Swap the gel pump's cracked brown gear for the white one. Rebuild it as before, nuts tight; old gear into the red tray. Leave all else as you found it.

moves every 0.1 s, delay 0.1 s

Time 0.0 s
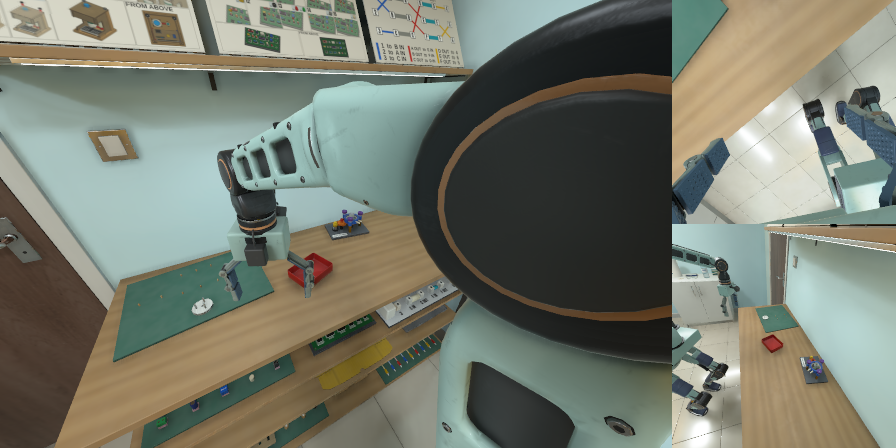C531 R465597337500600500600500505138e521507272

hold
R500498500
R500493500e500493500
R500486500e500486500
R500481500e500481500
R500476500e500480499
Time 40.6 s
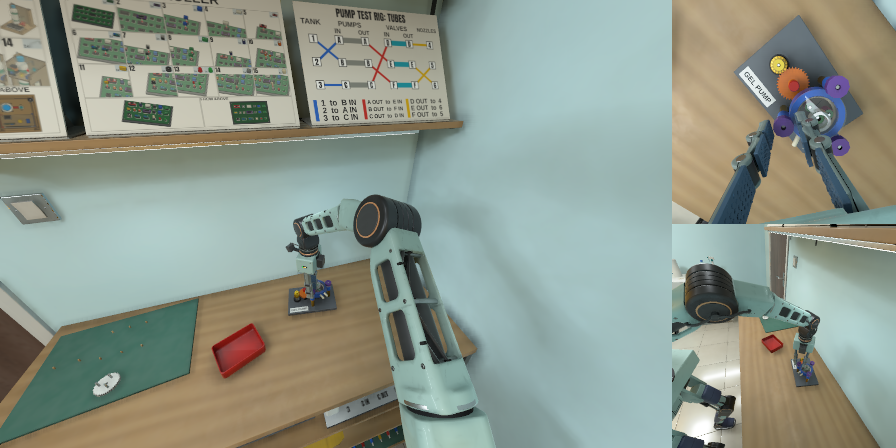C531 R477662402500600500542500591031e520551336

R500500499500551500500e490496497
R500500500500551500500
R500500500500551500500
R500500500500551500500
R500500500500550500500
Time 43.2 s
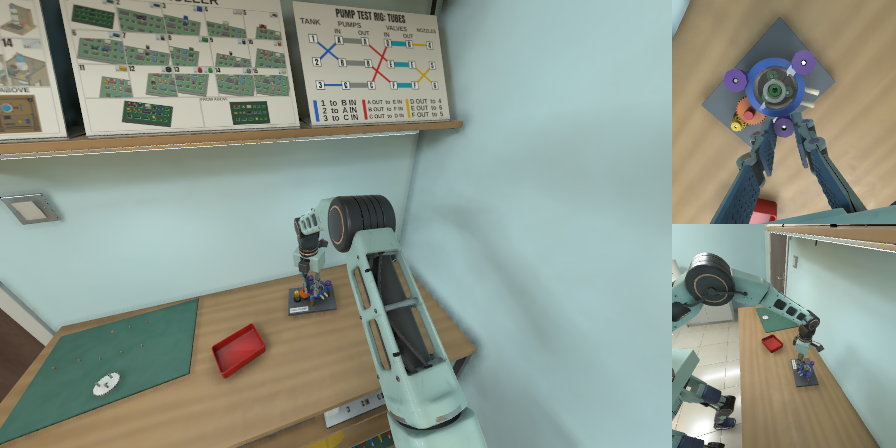C531 R477662402500600500599500484023e511548333

R500500500500447500500
R500500500500447500500
R500500500500447500500
R501500500500447500500
R501500500500447500500
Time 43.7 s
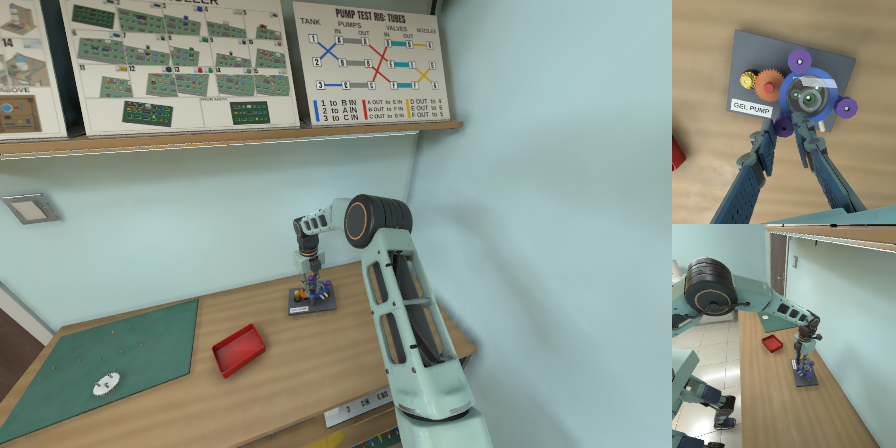C531 R477662402500600500567500574023e519551336

R501500500500448500500
R501500500500447500500
R501499500500447500500
R501499500500447500500e515508506
R501498500500448500500
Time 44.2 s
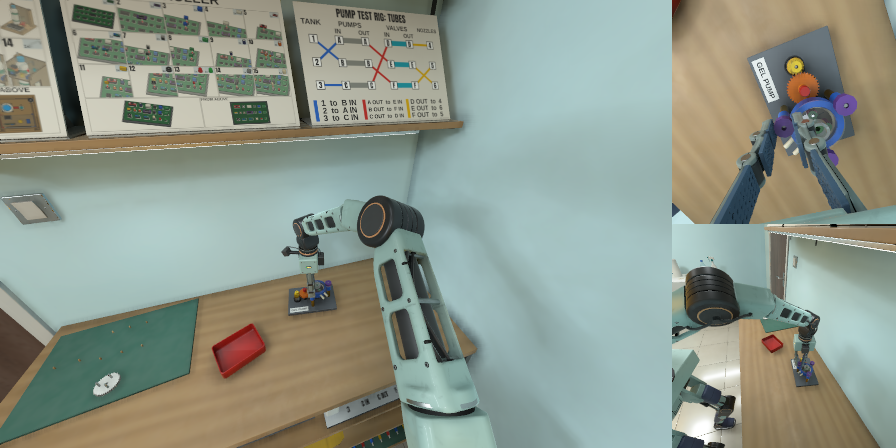C531 R477662402500600500475500597023e525554339

R501498500500447500500
R501498501500450500500
R500498501500454500500
R500500500500465500500
R501500500500476500500
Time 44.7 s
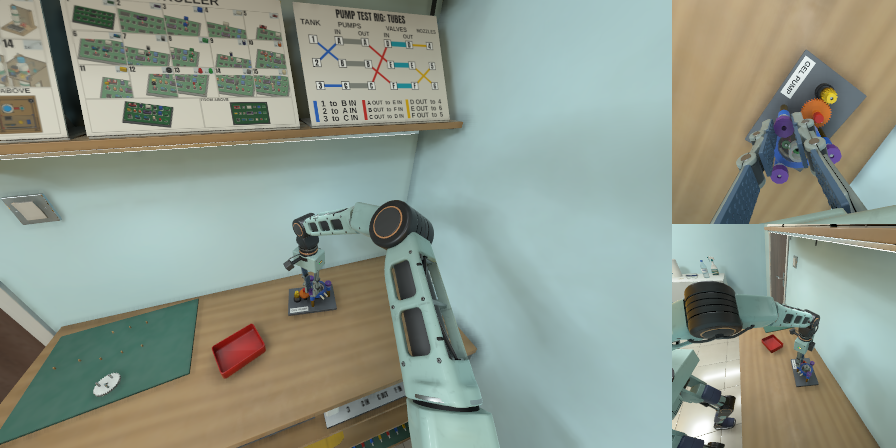C531 R477661402500600500408500540023e530558341

R500500500500487500500
hold
R500500500
hold
R500498500
R500490500
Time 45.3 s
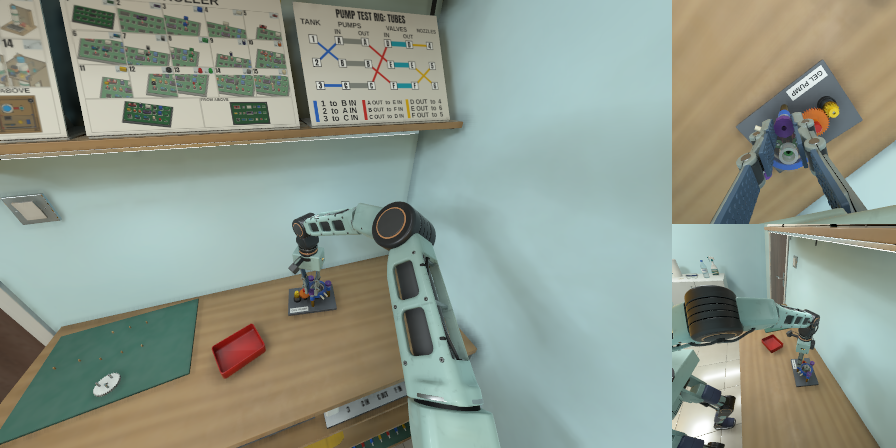C531 R477661402500600500403500524023e531558341

R501481500500503500500
R502480496500518500500
R503486491500535500500
R505495489500546500500e500484491
R506501489499550500500
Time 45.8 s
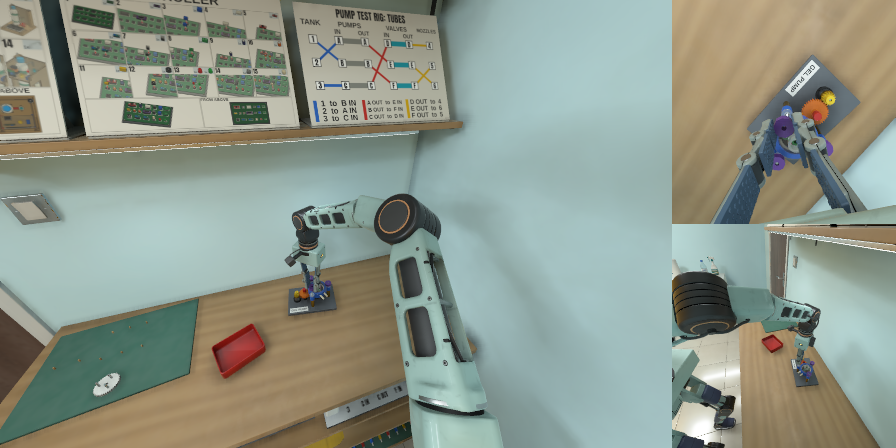C531 R478654399500600501418500557023e531550337

R506504489499551500500
R505504489500551500500
R505505488500551500500
R506509488500551500500
R506518489499551499500
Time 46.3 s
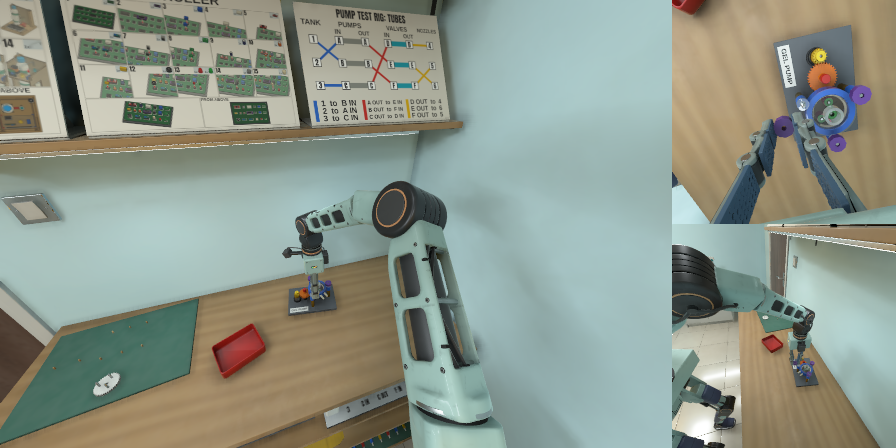C531 R481656393500600500499500600023e527543332

R506526489500552500500
R506530489500552500500
R506530488500550500500
R505530490500544500500
R504530492500537499500
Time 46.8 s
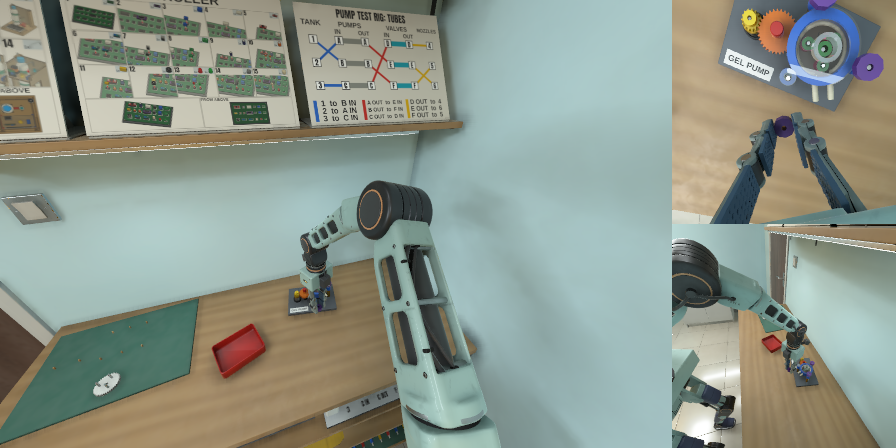C531 R484671387500600500580501560023e519543331

R502526495500522499500
R500521498500507500500
R500514500
R500510500
R500505500501500500500
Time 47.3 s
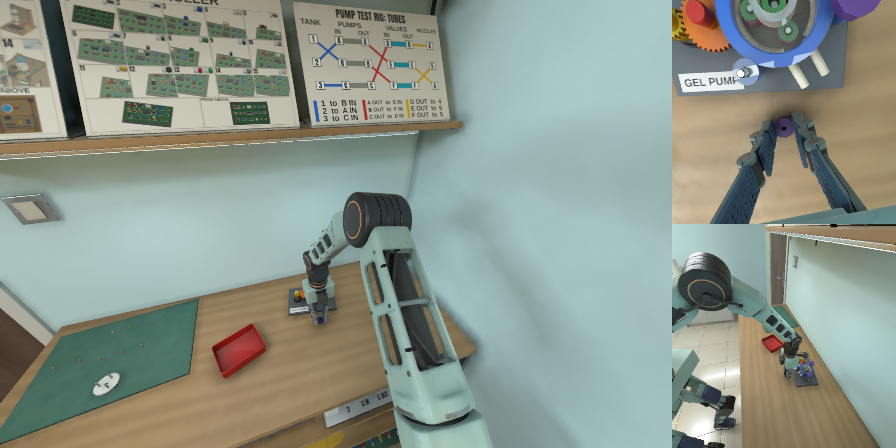C531 R485682385500600499593500536023e515548334

hold
hold
R500502500
R500501500500500500512
hold
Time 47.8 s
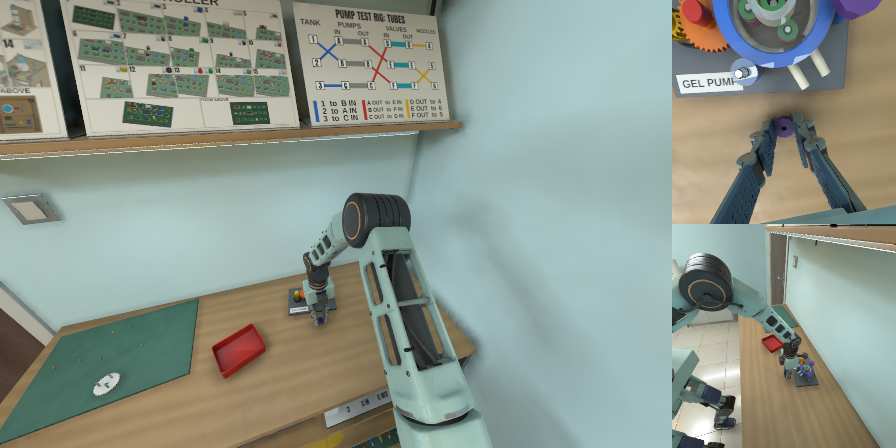C531 R485682385500600500594500535026e515548334

hold
hold
R500498500e504500501
R500489500
R501479501500502500500
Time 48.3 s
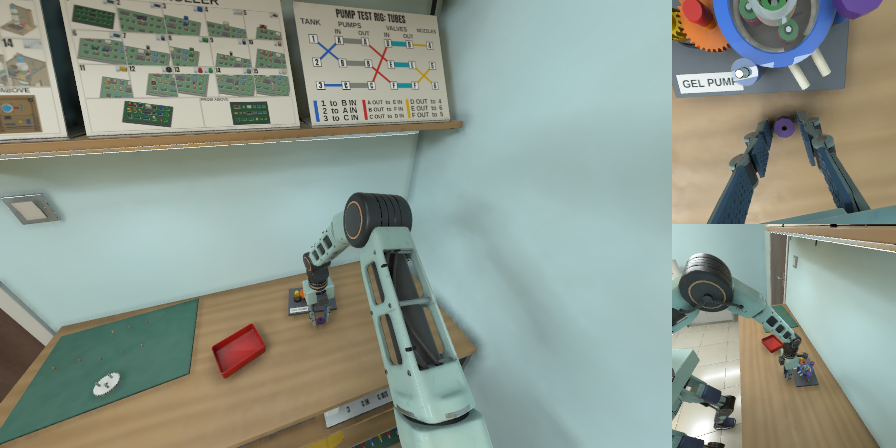C531 R485681385500600500594500535035e516547333

R501466504500511500500
R502460508499523500500
R502464512500535500500
R503473515500545500496
R503482516500548500500
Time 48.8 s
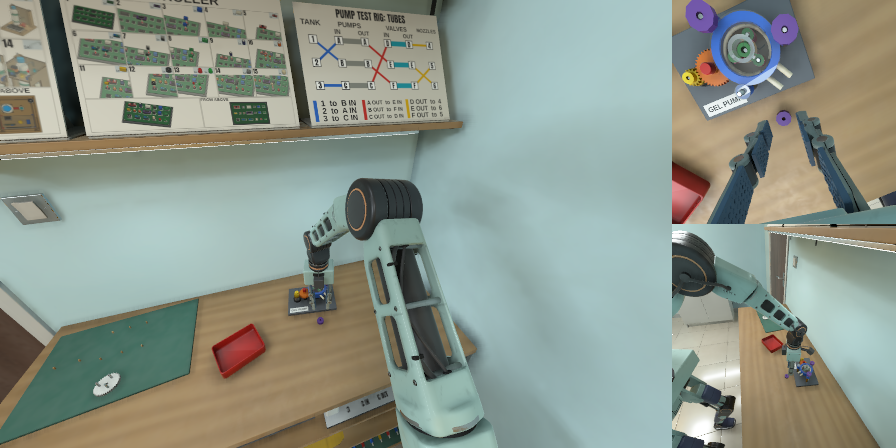C531 R486663390500600500599500486035e515539327

R504488517500548500500
R504490517500549500500
R504491517500549500500
R504492516500549500500
R504492516500549500500
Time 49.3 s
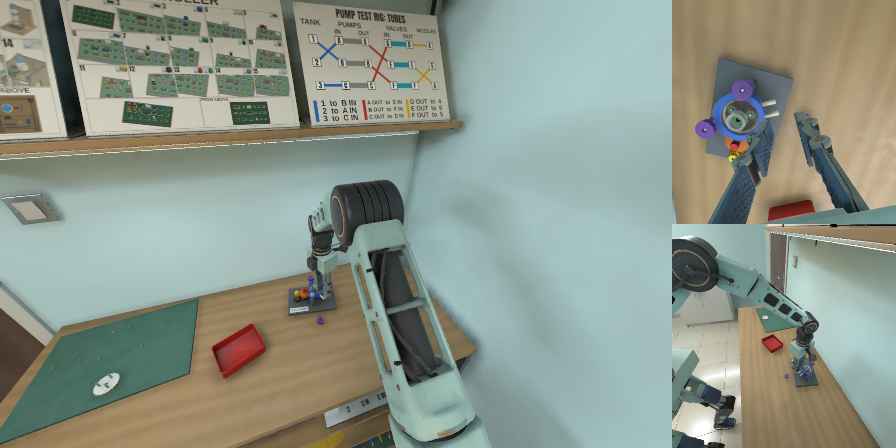C531 R488657399500600500549500413031e508541327

R503492517500549500500
R503493517500548499500
R504493517500549499500e492510504
R504493516501549500500
R505495516501548500500
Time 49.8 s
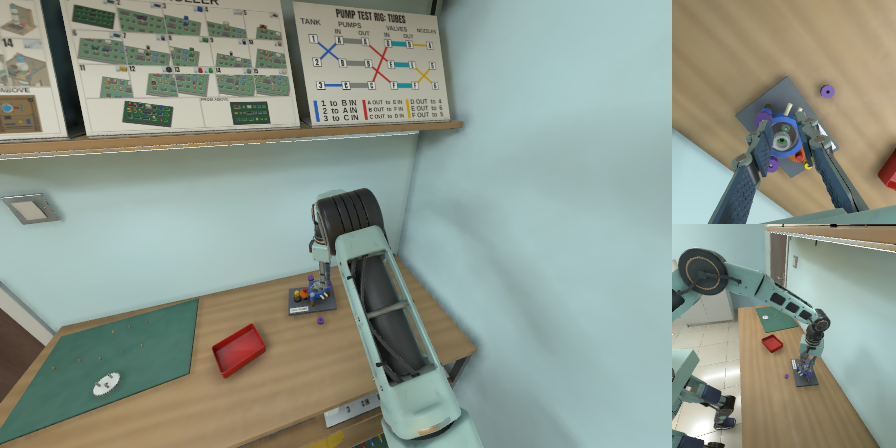C531 R491653408500600500460500408031e503546329

R503499515500545500500
R503506513500537500500
R502512509500527500500
R501514505500516500500
R500512502
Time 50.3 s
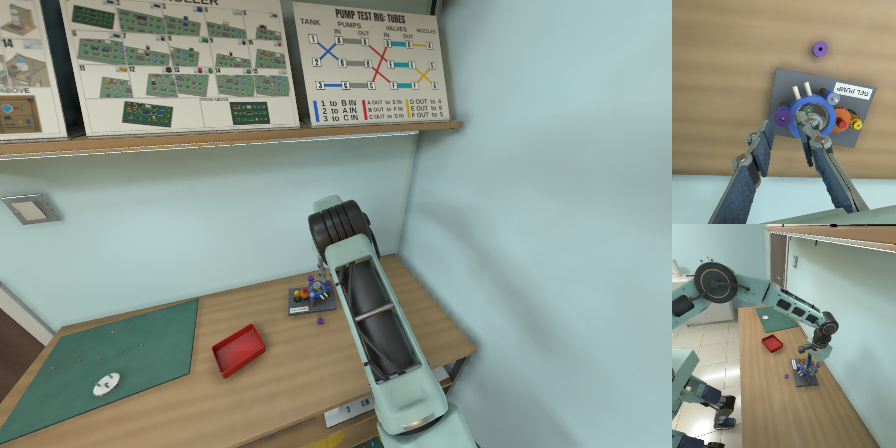C531 R492656414500600499415499447031e500554333

R501507500
R500503499
R500501500
hold
hold
hold
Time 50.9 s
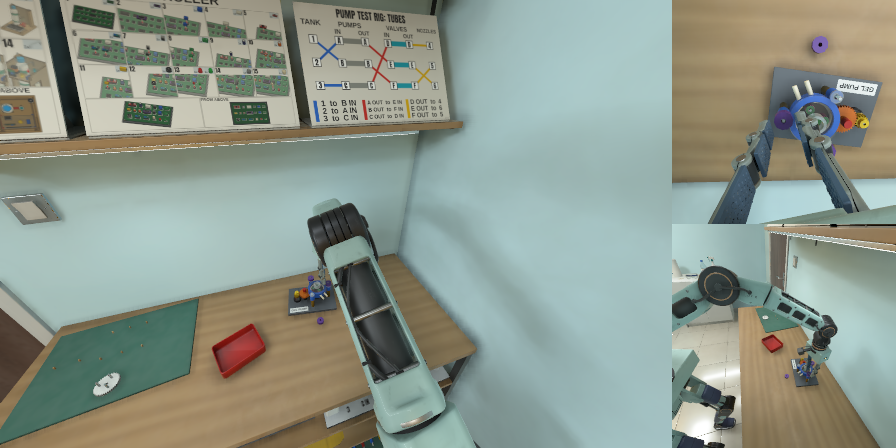C531 R492659414500600500415499447031e500555333

R500506499
R501511499
R501512499
R500508500
R500504500
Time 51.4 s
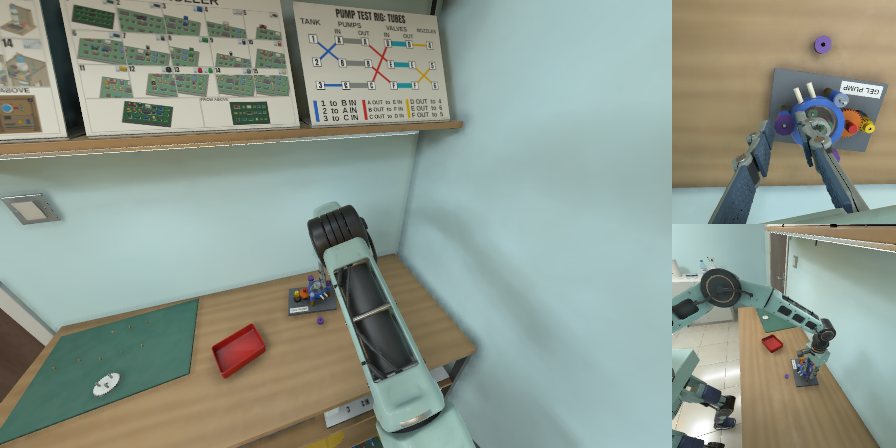C531 R492663413500600500415499447031e500556334

hold
R500500500500500500469
hold
hold
hold
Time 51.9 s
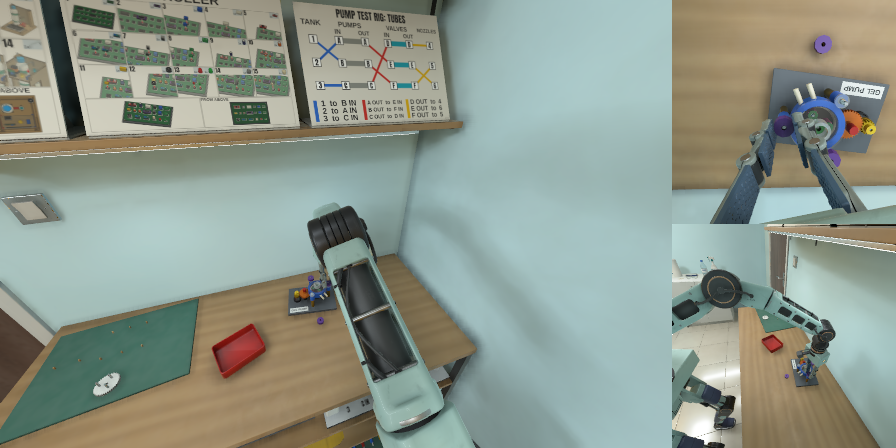C531 R492663413500600500415499447023e500556334

hold
hold
R500500500500496500500
R500500500500478500500
R500500500500458500500
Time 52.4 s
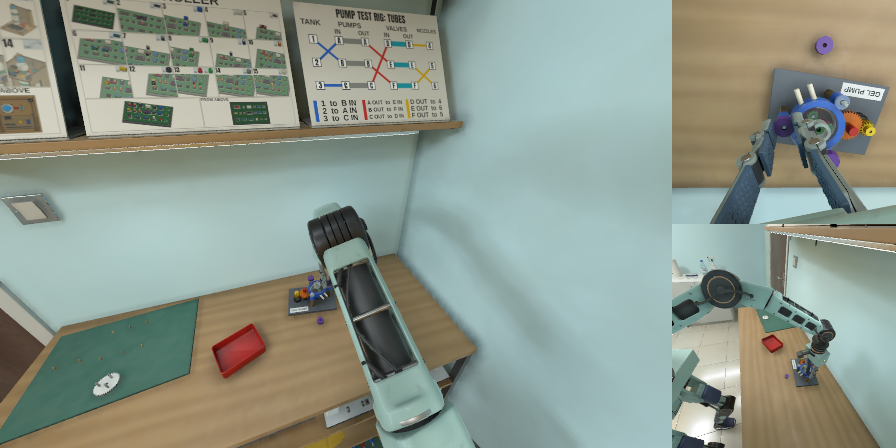C531 R492663413500600500423500436023e501556334

R500500500500449500500
R500500500500448500500
R500500500500447500500
R500500500500447500500
R500500500500447501500
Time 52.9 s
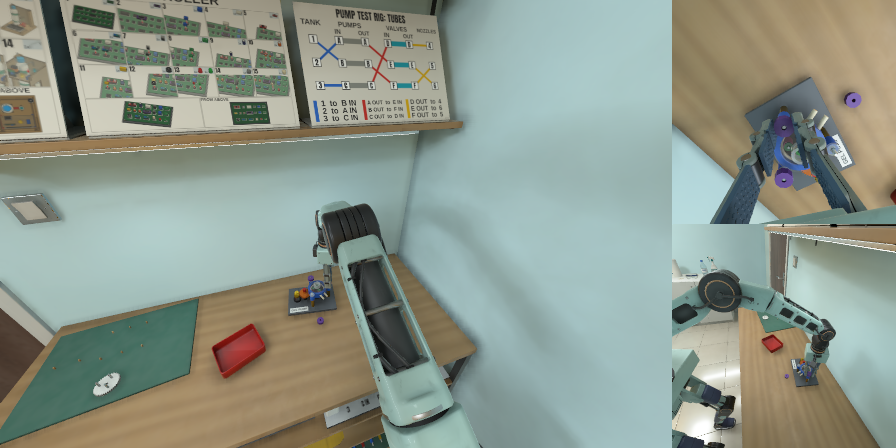C531 R492663414501600500509500400023e506555336

R500500500500447501500
R500500500500447501500
R500500500500447500500
R500500500500448500500
R500500500499448501500
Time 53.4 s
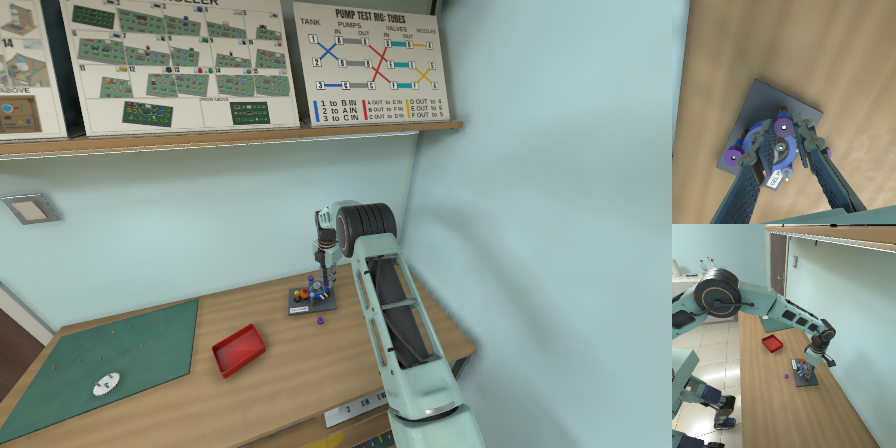C531 R492663414500600500588500453023e513554337

R500500500499448500500
R500500500500448500500
R500500500500447500500e516503504
R500500500500447500500
R500500500500448500500
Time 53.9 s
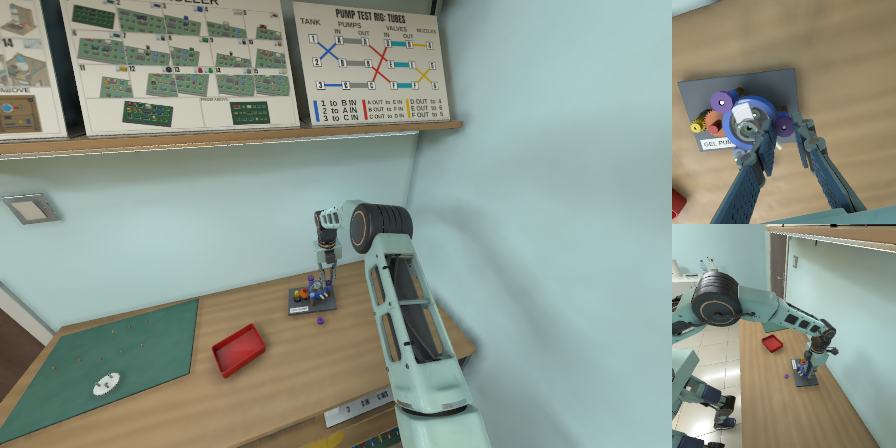C531 R492663414500600500588500547023e520556339

R500500500499448500500
R500500500499447500500
R500500500500447501500
R500500500500448501500
R500500501499448500500
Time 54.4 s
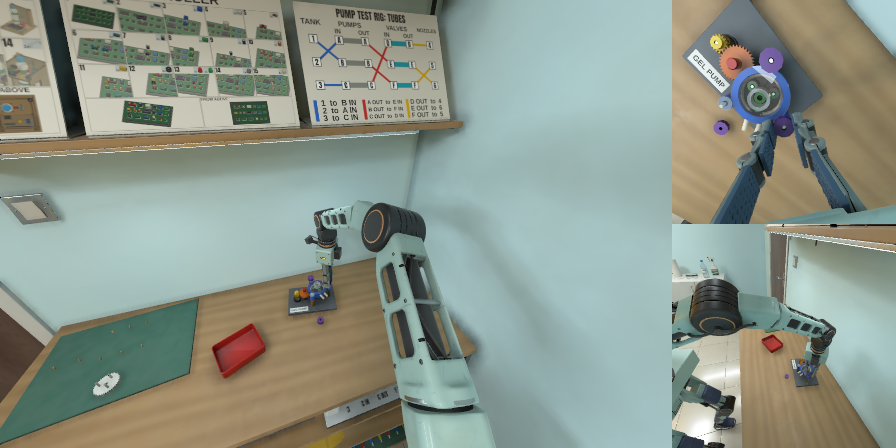C531 R492663414500600500509500600023e526558341

R500500501499448500500
R500500501500447501500
R500500501500448501500
R500500501500448500500
R500500501500450500500
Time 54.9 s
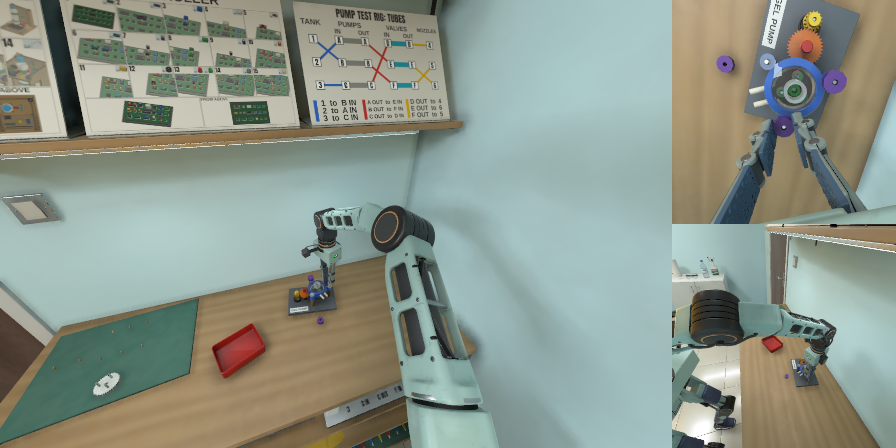C531 R492663414500600500422500563023e532561342

R500500501500454500500
R500500501500464500500
R500500501500476500510
R500500501500487500508
hold
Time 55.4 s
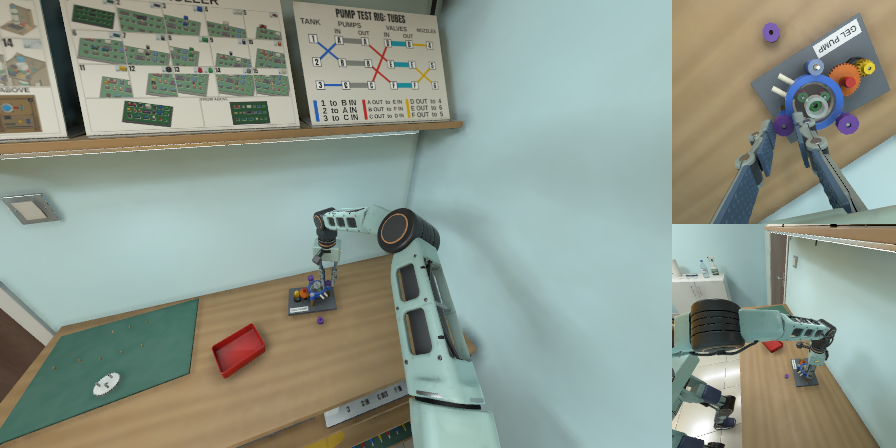C531 R492663414500600500401500510033e534563343

hold
R500500500500504500500
R500500500500524500500e500500500
R500500500500544500500
R500500499500553500500
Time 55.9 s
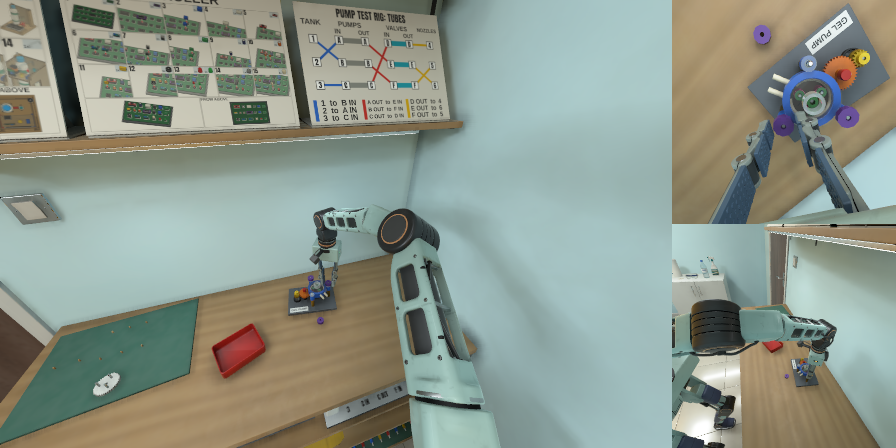C531 R493663414500600500409500542031e534562343

R499500500500555500500
R500500500500556500500
R501500500500556500500
R501500500500556500500
R500500500500556500500
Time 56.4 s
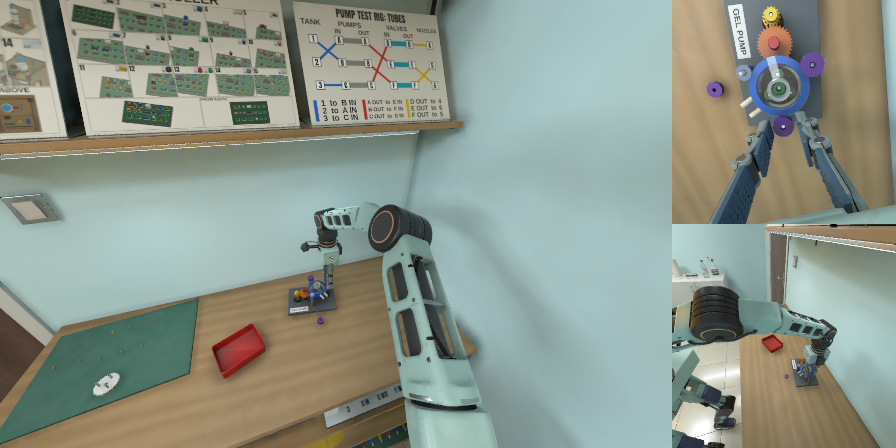C531 R492663414500600500491500600031e528559341

R500500500500556500500
R500500499500555500500
R500500500500555500500
R500500500500555499500
R499500500500556500500
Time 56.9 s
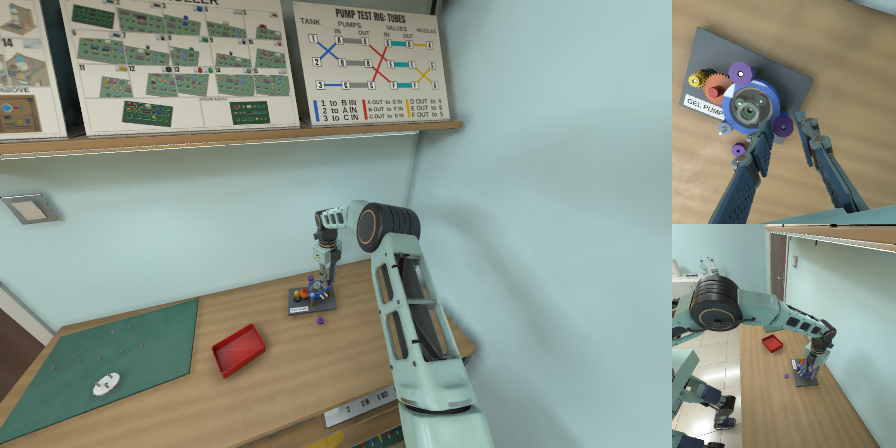C531 R492663414500600500582500558031e521556339

R499500500500555500500
R501500500500555500500
R500500500500555500500e491499498
R500499500500555500500
R500500500500556500500
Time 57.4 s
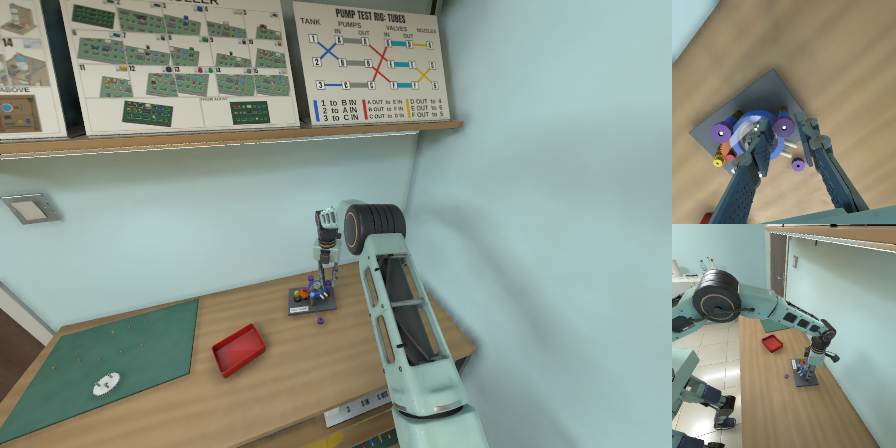C531 R492663414500600500591500459031e515555338

R500500500500556500500
R500500500500555500500
R500500500500556500500
R500500500500555500500
R500500500500556500500
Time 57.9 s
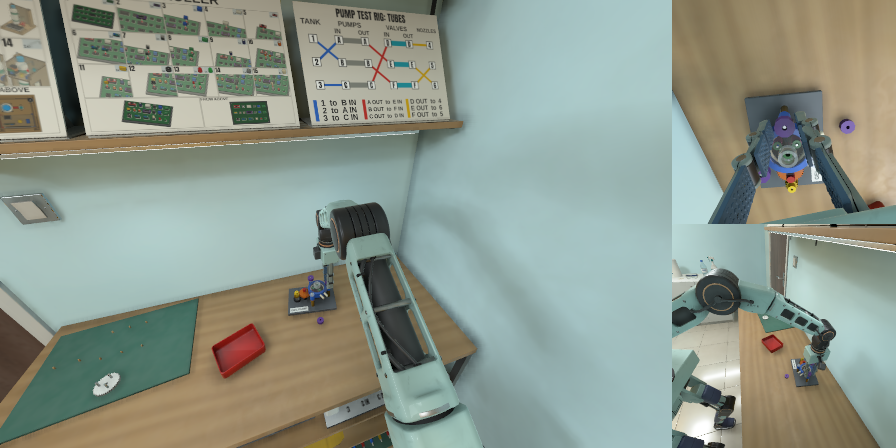C531 R492663414500600500511500401031e507554336

R500500500500555499500
R500500499500551500500
R500500500500546500500
R500500500500536500500
R499501500500524500500
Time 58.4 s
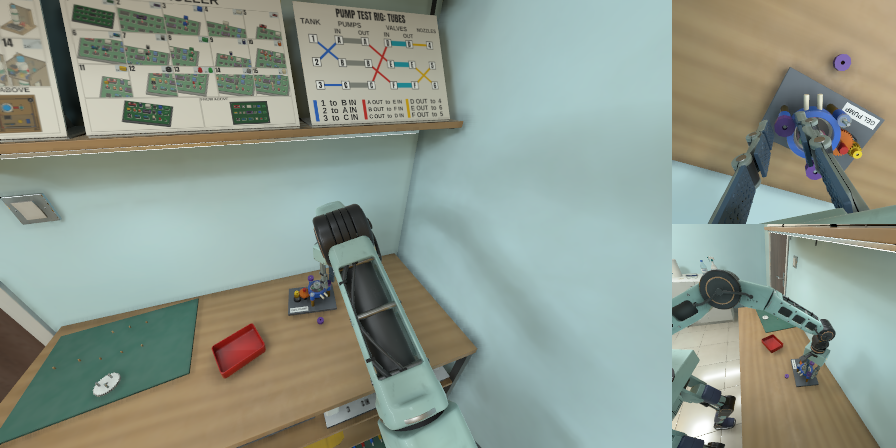C531 R492663414500600500430500429031e501556334

R500500500500512500500
R501500500
hold
hold
R500500500500500500469
hold
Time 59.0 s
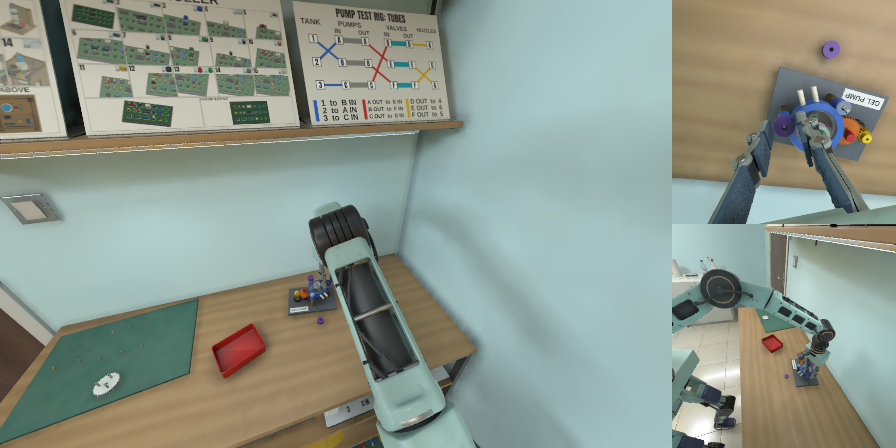C531 R492663414500600500422500437028e500556334

hold
hold
hold
hold
R500500500500487500500
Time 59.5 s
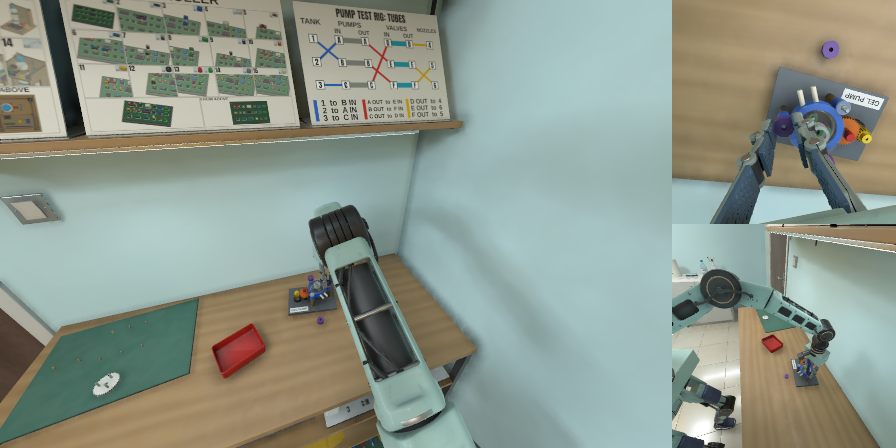C531 R492663414500600500422500437023e500556334

R500500500500465500500
R500500500500450500500
R501500500500445500500
R501500500500445500500
R501500500500444500500
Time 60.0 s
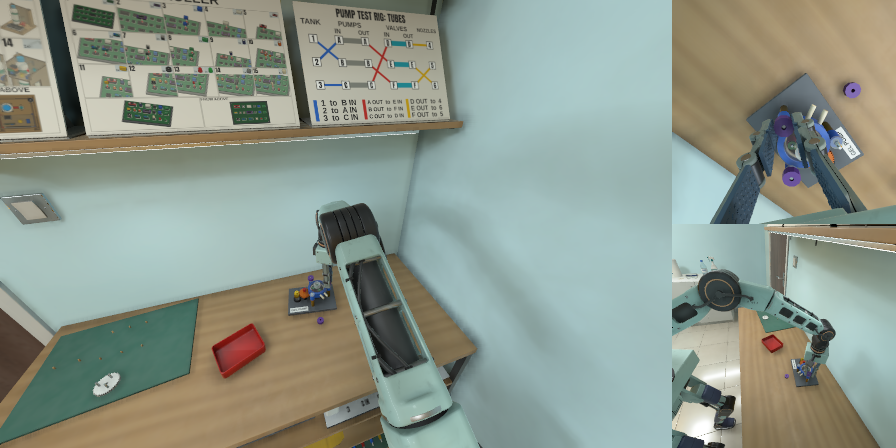C531 R492663414500600500496500400023e506555335

R501500500500444500500
R501500500500444500500
R501500500500444500500
R501500501500445500500e517501505
R501500501500445500500
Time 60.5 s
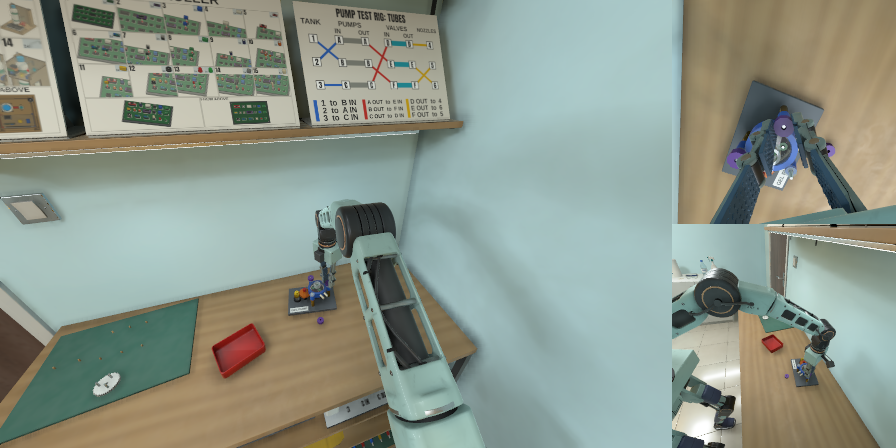C531 R492663414500600500585500447023e513554337

R501500501500444500500
R500500501500445500500
R500500501500445500500
R500500501500444500500
R500500501500444500500
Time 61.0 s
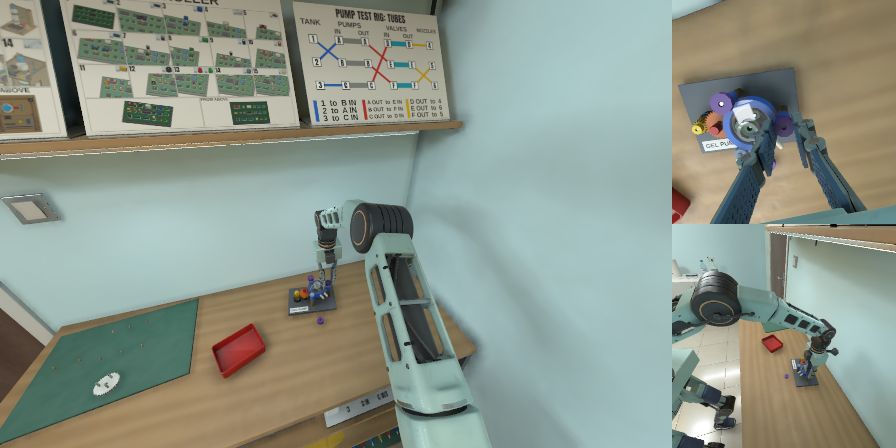C531 R492663414500600500589500546023e520555339

R500500501500445500500
R500500501500445500500
R500500501499444500500
R500500501499444500500
R500500501500445500500
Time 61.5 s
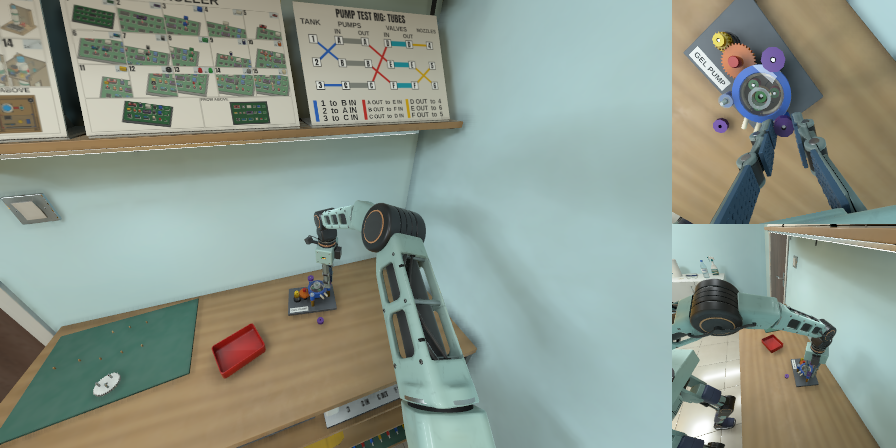C531 R492663414500600500504500600023e526558341

R500500501500445501500
R500500501500444501500
R500500501500444500500
R500500501500447500500
R500500501500449500500e512509504
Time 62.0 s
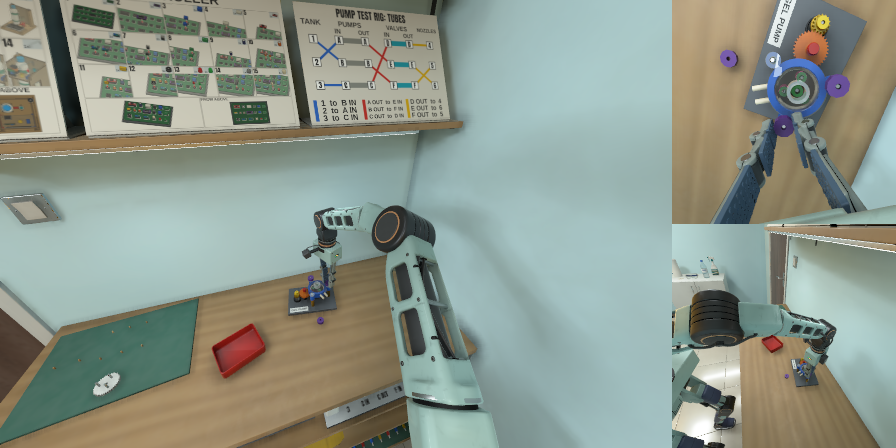C531 R492663414500600500417500556023e532561342

R500500501500458500500
R500500501500470500500
R500500501500482500510
R500500501500493500508
hold
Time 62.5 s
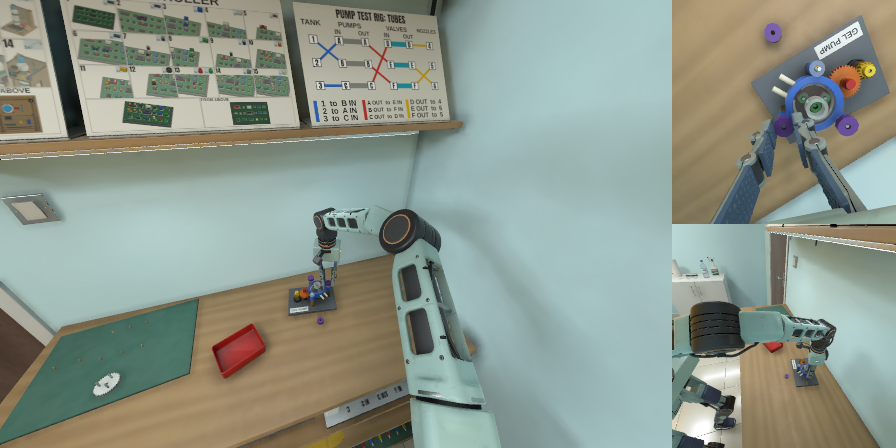C531 R493663414500600501401500510030e535563343

R500501499499500500500
R500500499499512500500
R499500499500535500500
R499500499500550500500
R499500499500555500500
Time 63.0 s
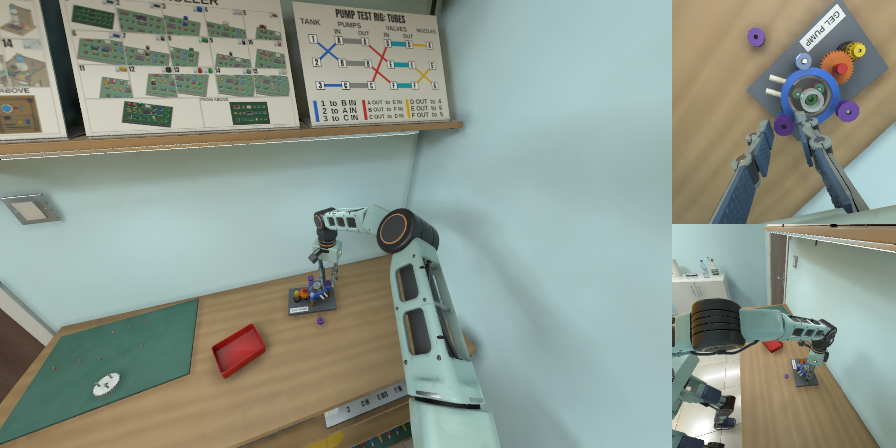C531 R492663414500600500414500551031e533562343

R500500501500556500500
R500500500500556500500
R500500500500556500500
R500500499500555499500
R500500500500555499500
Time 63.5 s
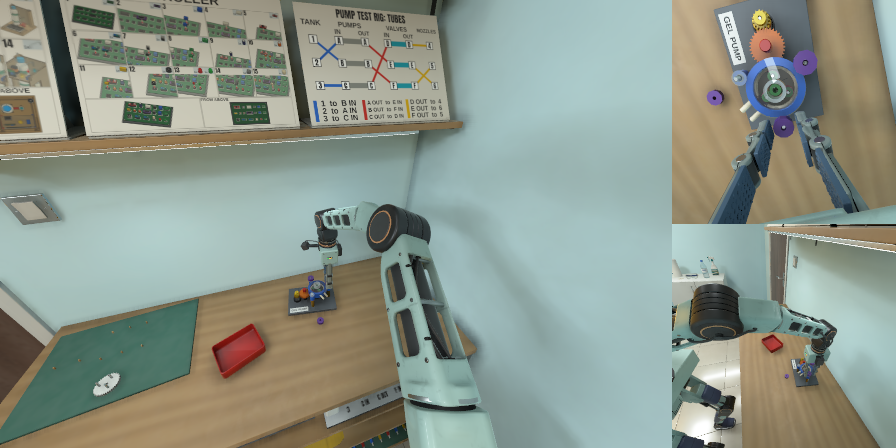C531 R492663414500600500501500600031e527558341

R500500500500556500500e491496498
R500500500500555500500
R501500500500556500500
R499500500500555500500
R500500500500556500500
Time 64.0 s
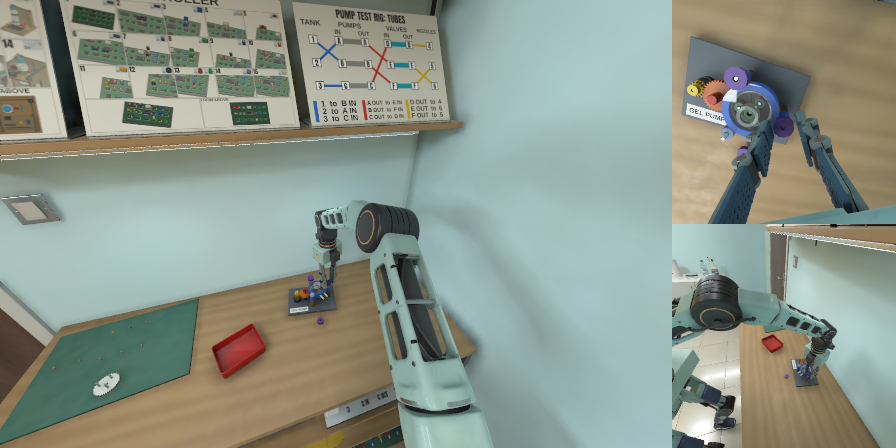C531 R492663414500600500587500549031e521556339

R500500500500556500500
R500500500500555500500
R500499500500555499500
R500500500500555499500
R500500500500556500500
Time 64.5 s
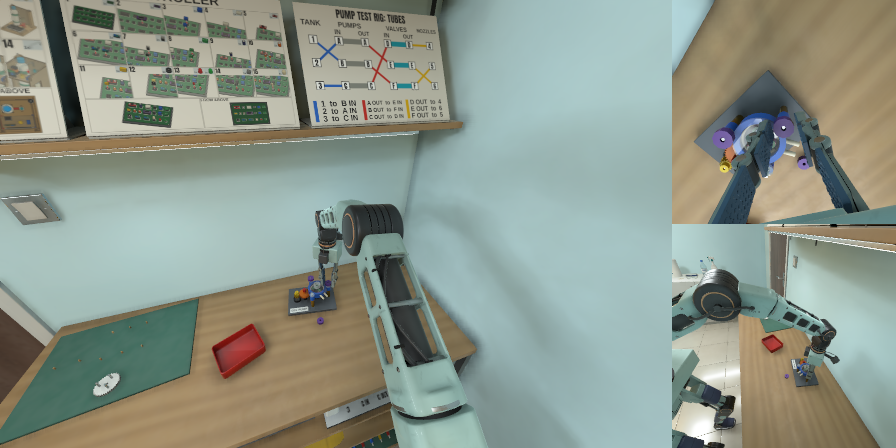C531 R492663414500600500586500449031e513555337

R500500500500555500500
R500500500500556500500
R500500500500556500500e490500496
R500500500500556500500
R500500500500556500500
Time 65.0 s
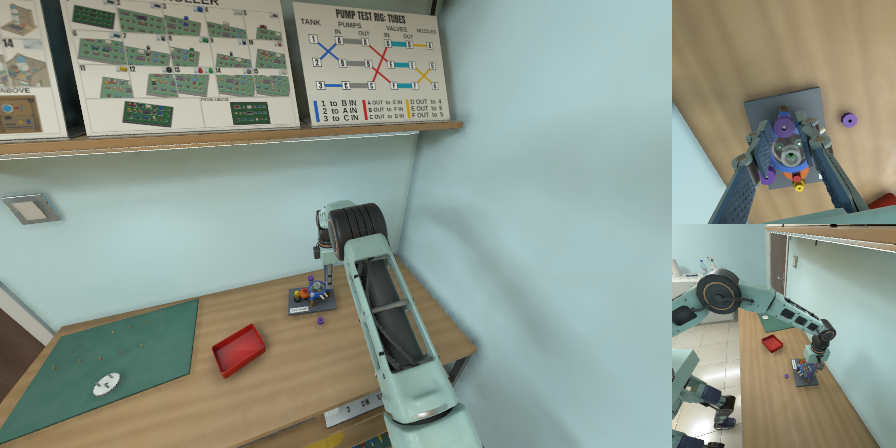C531 R492663414500600500500500400031e507555336

R499500500500554500500
R500500500500550499500
R500500500500541499500
R500500500500529500500
R500500500500517500500
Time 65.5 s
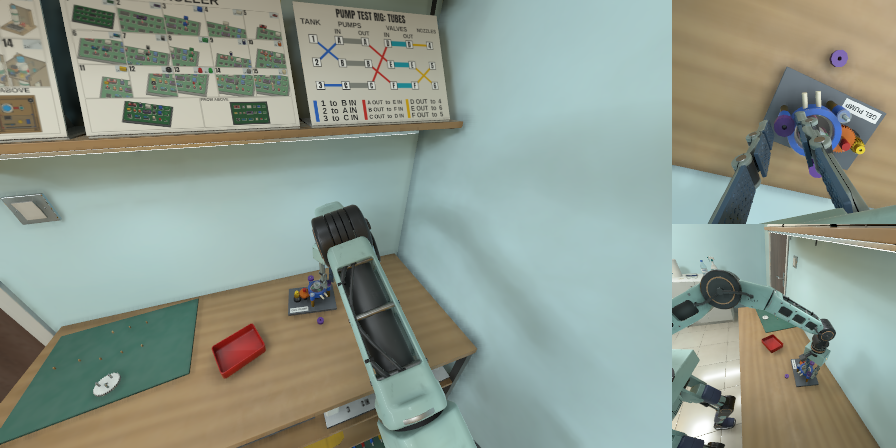C531 R492663414500600500427500432031e501556334

R501500500500507500500
R500500500
hold
hold
R500500500500500500469
hold
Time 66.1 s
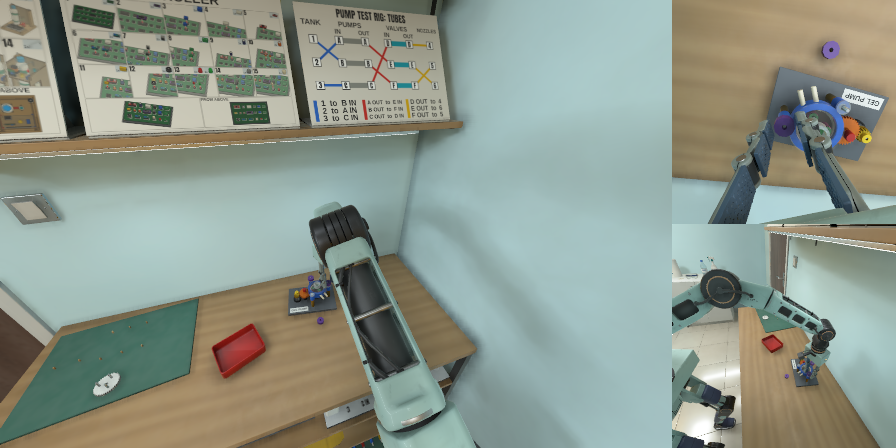C531 R492663414500600500422500437029e500556334

hold
hold
hold
hold
R500500500500487500500
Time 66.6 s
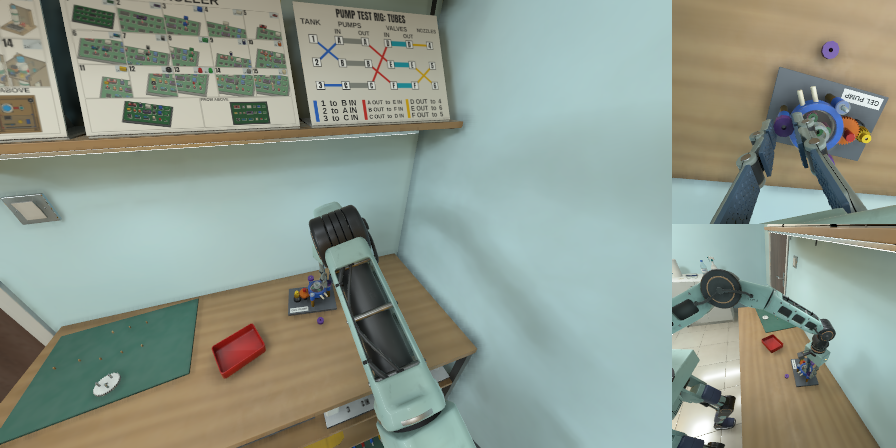C531 R492663414500600500422500437023e500556334

R500500500500465500500
R500500500500450500500
R501500500500445500500
R501500500500445500500
R501500500500445500500
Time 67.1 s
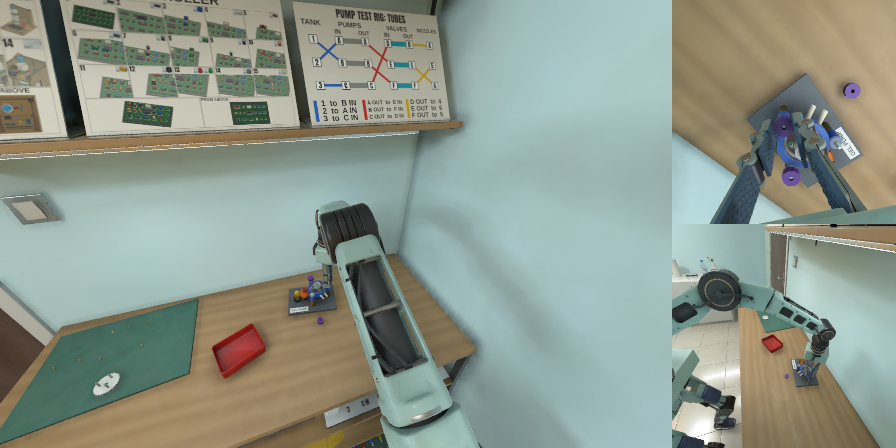C531 R492663414500600500497500400023e506555335

R501500500500445500500
R501500500500444500500
R501500500500444500500
R501501500499444500500e518502505
R501501501499445500500
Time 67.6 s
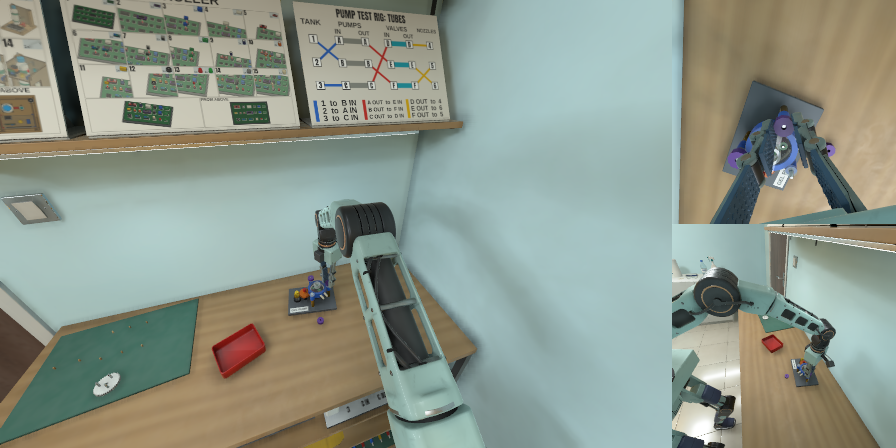C531 R492662414500600500585500447023e513554337

R501501501499445500500
R500501501500445500500
R500501501500444500500
R500501501500444500500
R500501501499444500500
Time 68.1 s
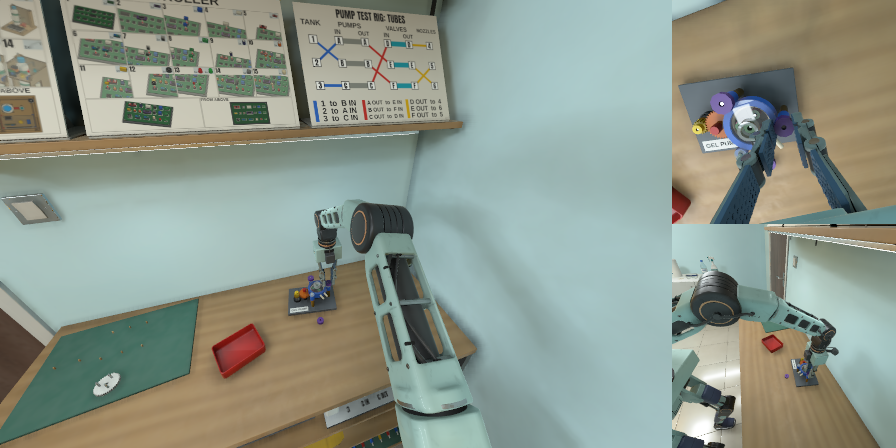C531 R492662414500600500589500546023e520555339

R500501501499444500500
R500501501500445501500
R500501501500445501500
R500501501500445500500
R500500501500444500500
